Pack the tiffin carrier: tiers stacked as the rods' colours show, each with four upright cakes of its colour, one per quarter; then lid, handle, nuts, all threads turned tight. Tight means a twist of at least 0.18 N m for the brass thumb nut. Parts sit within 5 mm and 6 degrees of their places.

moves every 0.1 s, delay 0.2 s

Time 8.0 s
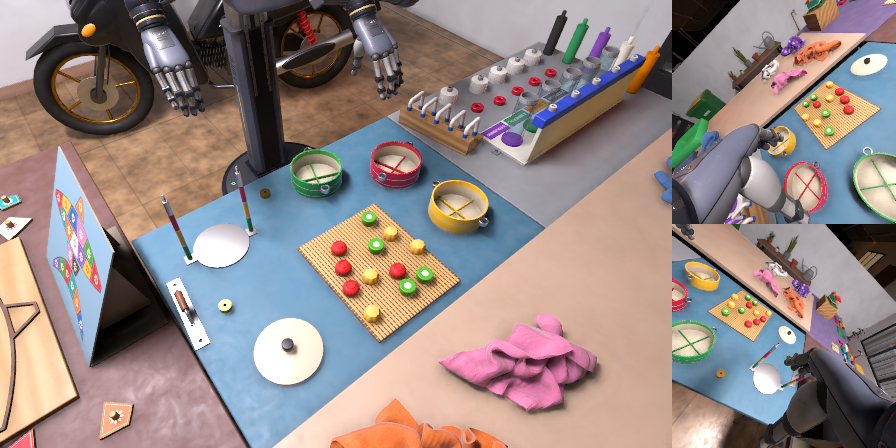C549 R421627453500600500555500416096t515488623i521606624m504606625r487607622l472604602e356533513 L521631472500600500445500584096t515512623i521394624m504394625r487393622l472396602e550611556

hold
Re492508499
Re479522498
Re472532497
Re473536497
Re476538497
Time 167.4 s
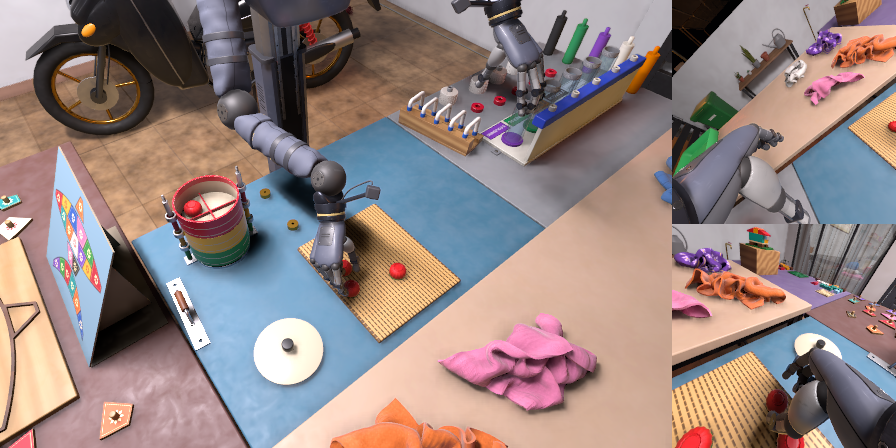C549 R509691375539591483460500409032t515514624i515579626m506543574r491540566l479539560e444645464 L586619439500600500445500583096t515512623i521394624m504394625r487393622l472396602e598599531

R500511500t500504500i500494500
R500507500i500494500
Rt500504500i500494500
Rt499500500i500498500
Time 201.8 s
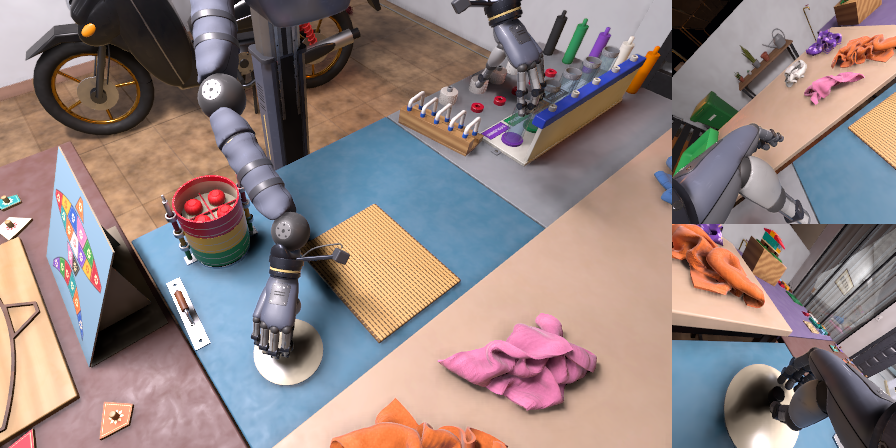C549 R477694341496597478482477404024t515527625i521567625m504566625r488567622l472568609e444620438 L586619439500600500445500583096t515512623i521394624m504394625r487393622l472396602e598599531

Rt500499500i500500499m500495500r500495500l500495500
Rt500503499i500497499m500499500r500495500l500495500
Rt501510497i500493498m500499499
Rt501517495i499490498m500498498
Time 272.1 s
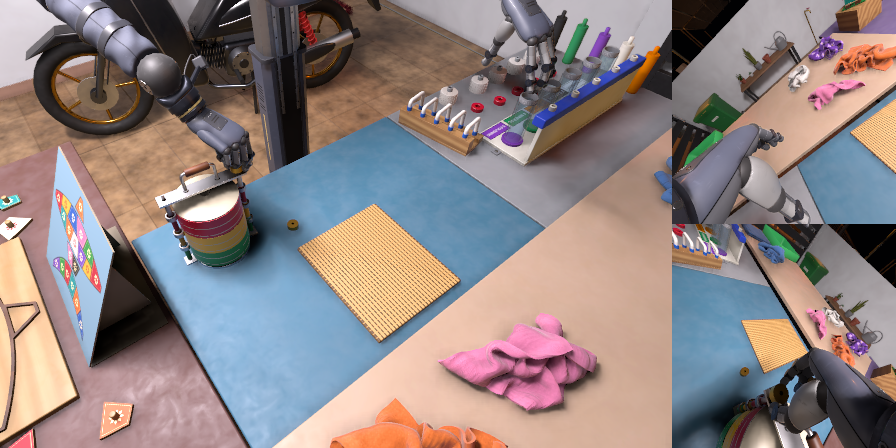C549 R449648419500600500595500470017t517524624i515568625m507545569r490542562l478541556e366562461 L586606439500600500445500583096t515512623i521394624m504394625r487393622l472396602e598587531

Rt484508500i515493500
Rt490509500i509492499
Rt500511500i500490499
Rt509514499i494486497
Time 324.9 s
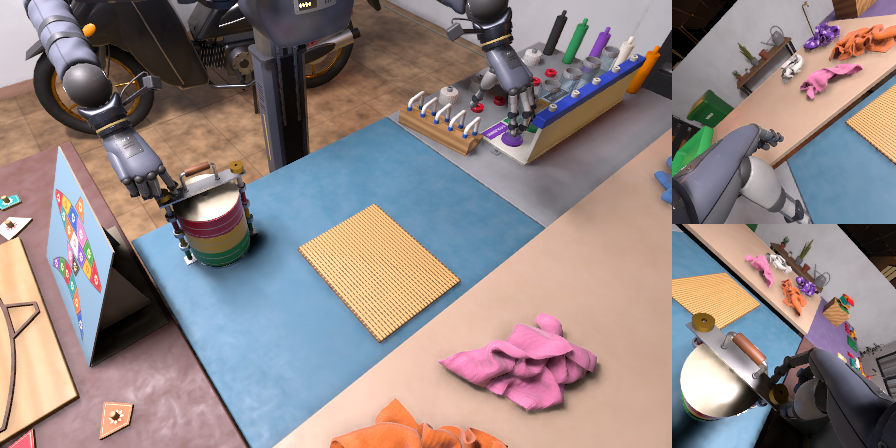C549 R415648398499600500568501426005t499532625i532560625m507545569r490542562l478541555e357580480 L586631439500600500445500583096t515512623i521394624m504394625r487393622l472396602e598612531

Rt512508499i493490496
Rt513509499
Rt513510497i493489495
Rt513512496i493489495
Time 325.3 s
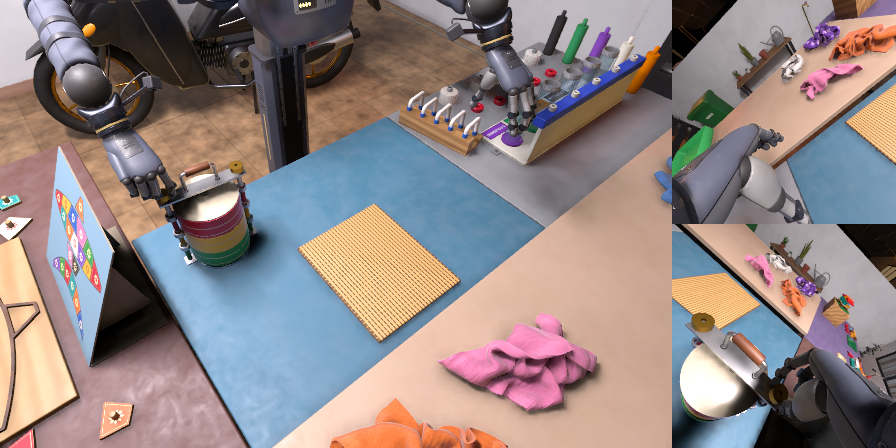C549 R415648398499600500568501426005t503532625i529560625m507545569r490542562l478541555e357580480 L586631439500600500445500583096t515512623i521394624m504394625r487393622l472396602e598612531

Rt513513496i493488495
Rt512514495i494488495
Rt511516495i496487495
hold
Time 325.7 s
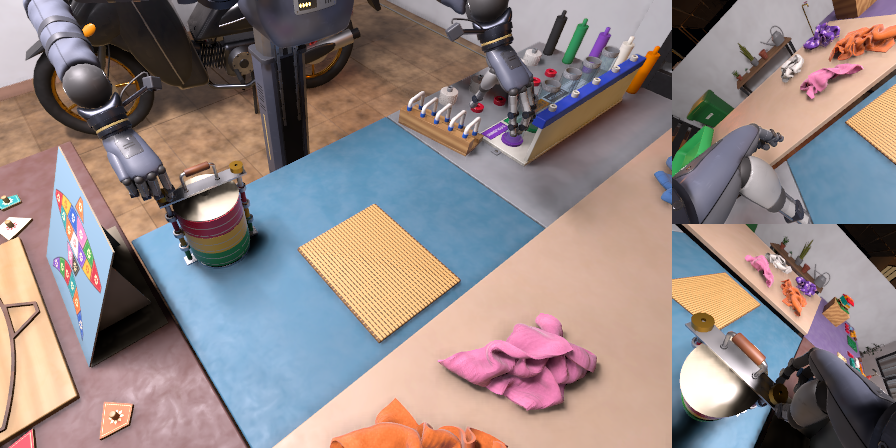C549 R415648398499600500568501426011t508528625i521563625m507545569r490542562l478541555e357580480 L586631439500600500445500583096t515512623i521394624m504394625r487393622l472396602e598612531

Rt502499500i498503500
Rt500496499i500506500
Rt499496499i501505500
Rt494498500i506502500
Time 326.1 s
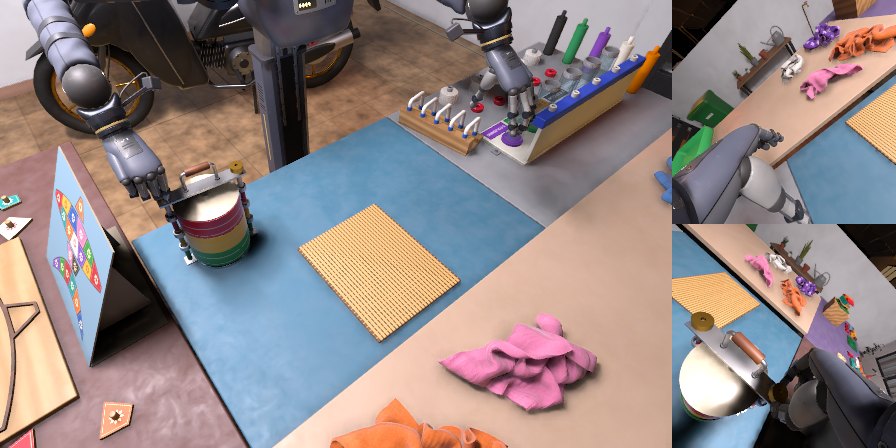C549 R415648397499600500568501426013t515526625i515565625m507545569r490542562l478541555e357580480 L586631439500600500445500583096t515512623i521394624m504394625r487393622l472396602e598612531

Rt488502500i512498500
Rt485506500i515494500
Rt488509500i511492500
R500500500t497510500i503491499
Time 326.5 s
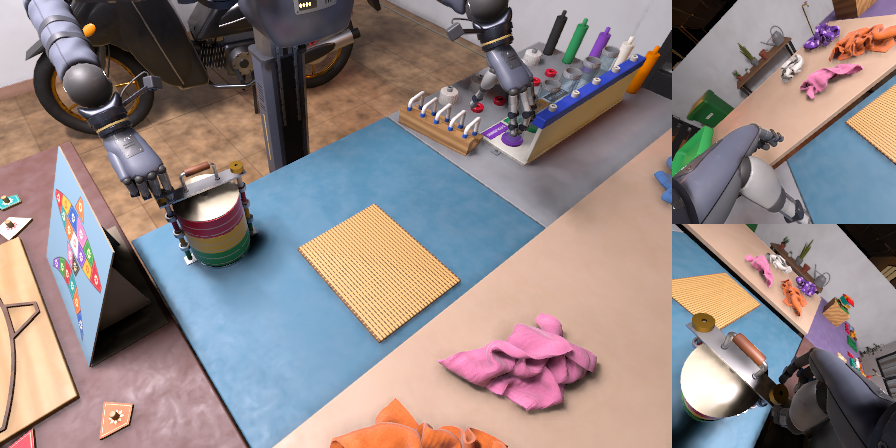C549 R415648398499600500568501426019t509523624i522569625m507545569r490542562l478541555e357580480 L586631439500600500445500583096t515512623i521394624m504394625r487393622l472396602e598612531

Rt506513499i495488497
Rt512514498i492485496
Rt513509500i493489497
Rt513508499
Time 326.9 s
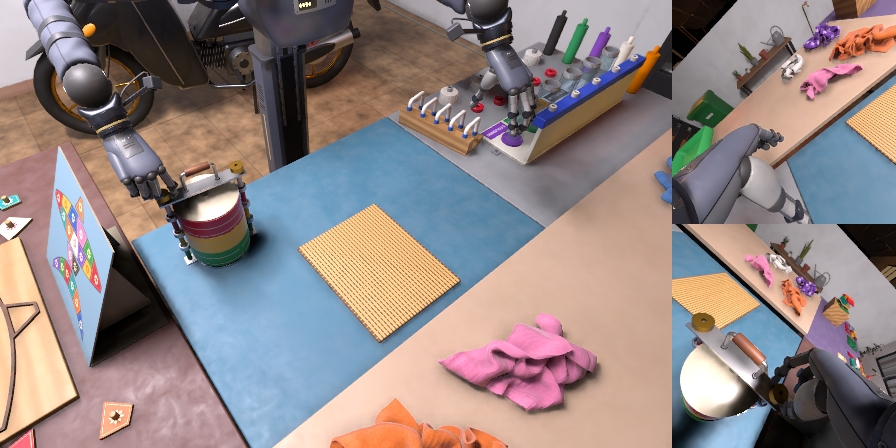C549 R415648398499600500568501426003t500534624i530559624m507545569r490542562l478541555e357580480 L586631439500600500445500583096t515512623i521394624m504394625r487393622l472396602e598612531

hold
Rt513510497i494489495
Rt513511497i493489495
Rt513512496i492489495
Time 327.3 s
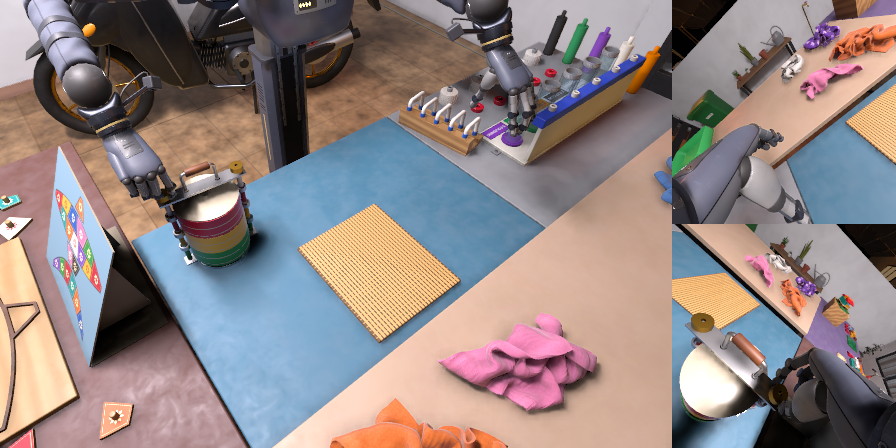C549 R415648397499600500568501426006t503531625i528560625m507545569r490542562l478541555e357580480 L586631439500600500445500583096t515512623i521394624m504394625r487393622l472396602e598612531

Rt513514496i493488495
Rt512515495i495487495
hold
Rt503500499i497502499
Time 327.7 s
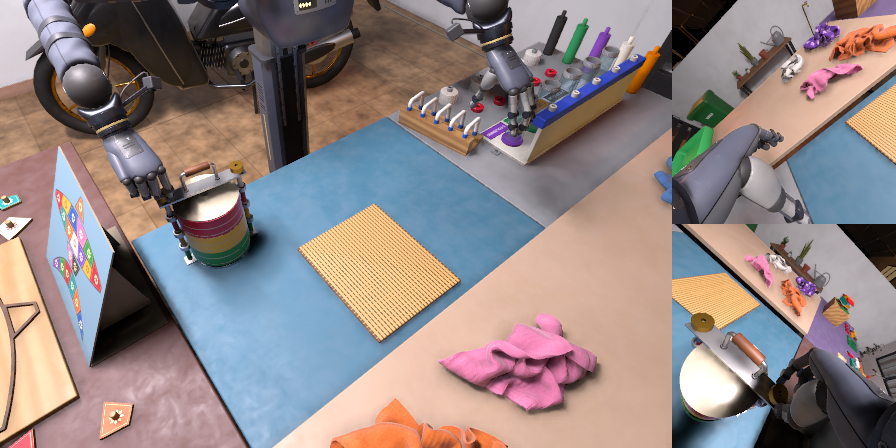C549 R415648397499600500568501426012t509527625i520563625m507545569r490542562l478541555e357580479 L586631439500600500445500583096t515512623i521394624m504394625r487393622l472396602e598612531

Rt502497500i499505500
Rt501496500i500506500
Rt497497500i503503500
Rt490500500i509500500
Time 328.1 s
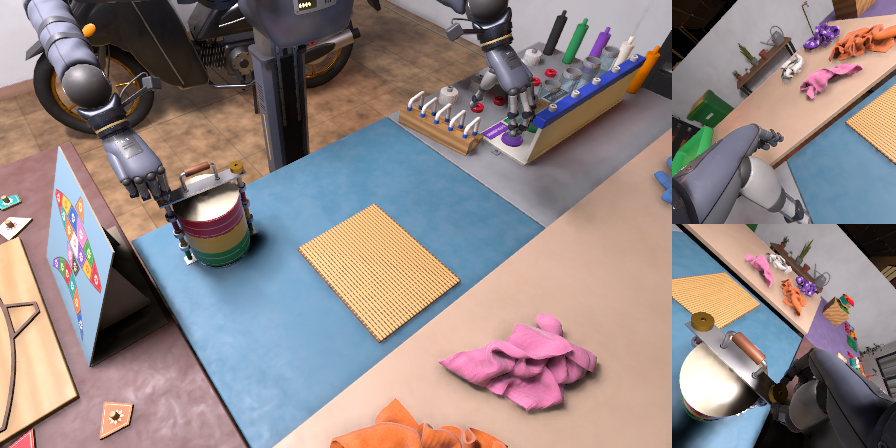C549 R415648398499600500568501426016t514525624i515567624m507545569r490542562l478541555e357580480 L586631439500600500445500583096t515512623i521394624m504394625r487393622l472396602e598612531

Rt485505500i514495500
Rt486508500i514492500
Rt493509500i507492500
Rt503512499i498489498
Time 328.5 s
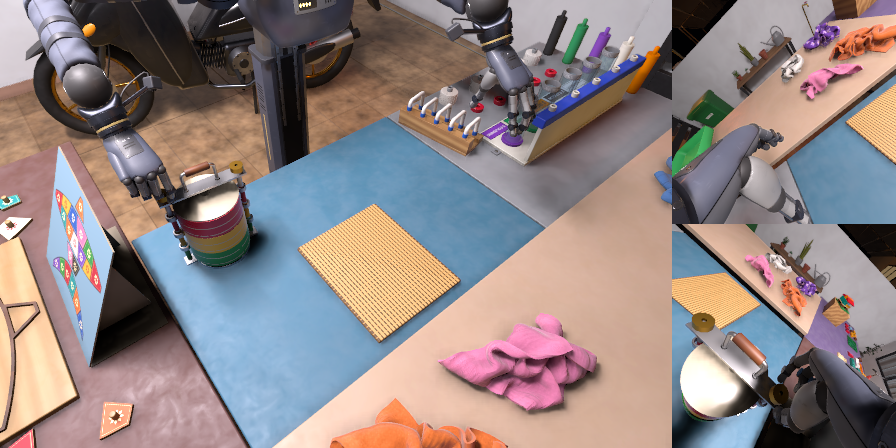C549 R415648398499600500568501426018t505524625i525568625m507545569r490542562l478541555e357580480 L586631439500600500445500583096t515512623i521394624m504394625r487393622l472396602e598612531

Rt510515498i492486496
Rt511514498i492486495
Rt513508499i494490496
Ri494490496
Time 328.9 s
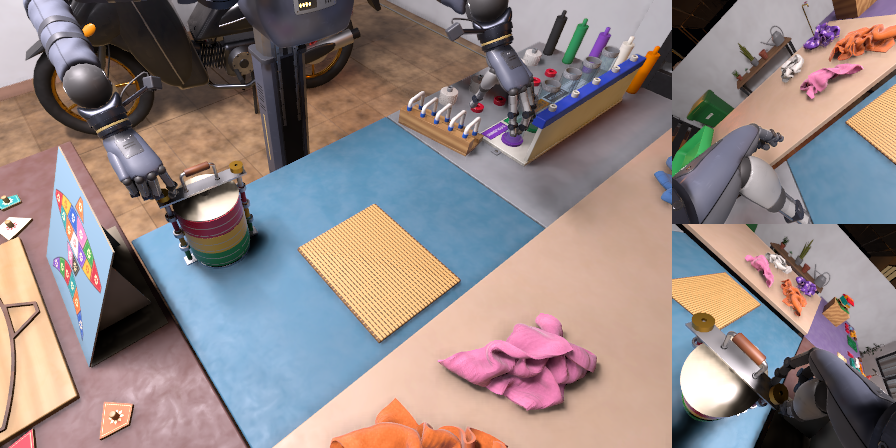C549 R415648398499600501568501426002t500534624i530559624m507545569r490542562l478541555e357580480 L586631439500600500445500583096t515512623i521394624m504394625r487393622l472396602e598612531

Rt513509498i493490496
Rt513510497i492489495
Rt514512496i493489495
Ri494488495
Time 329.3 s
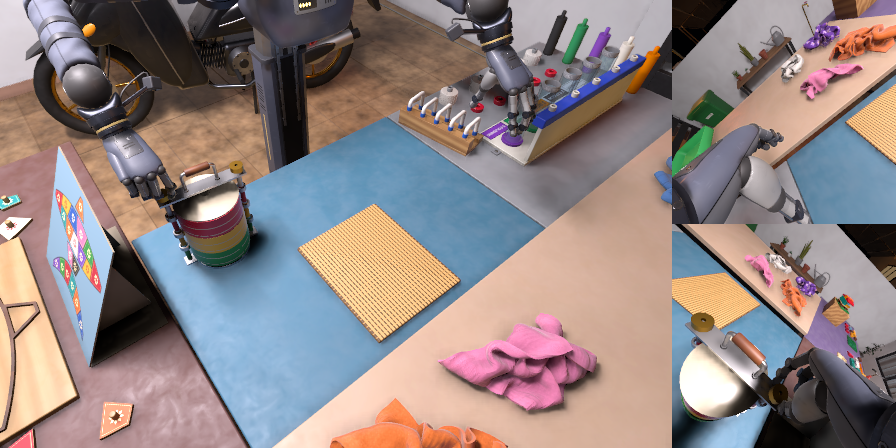C549 R415648397499600500568501426006t503531625i527560625m507545569r490542562l478541555e357580479 L586631439500600500445500583096t515512623i521394624m504394625r487393622l472396602e598612531

Rt512515495i495487495
hold
Rt509517495i498486495
Rt502498500i498503500
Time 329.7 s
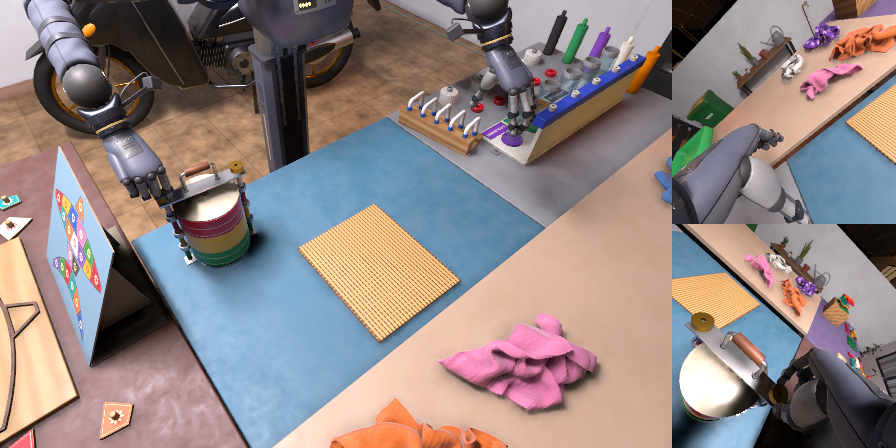C549 R415648397499600500568501426012t511527625i519564625m507545569r490542562l478541555e357580479 L586631439500600500445500583096t515512623i521394624m504394625r487393622l472396602e598612531

Rt500496499i499506500
Rt498496499i502505500
Rt493499500i507502500
Rt487503500i513497500
